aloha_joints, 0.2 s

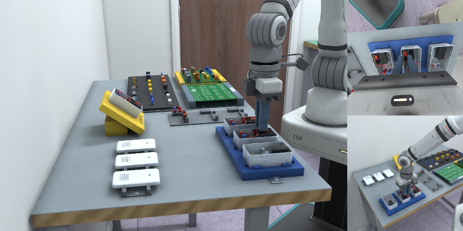R joints -1 9 124 0 47 -142, 456 9 885, -1 0 -100, 60 80 0, 14. Torso joints 377. Camera 1133 454 1200, -62 -70 -34, -74 67 -3
[-0.021, 0.164, 2.166, 0.002, 0.817, -2.483, 0.13, 0.377]

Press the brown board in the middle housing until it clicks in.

[-0.020, 0.160, 2.159, 0.002, 0.828, -2.484, 0.13, 0.377]
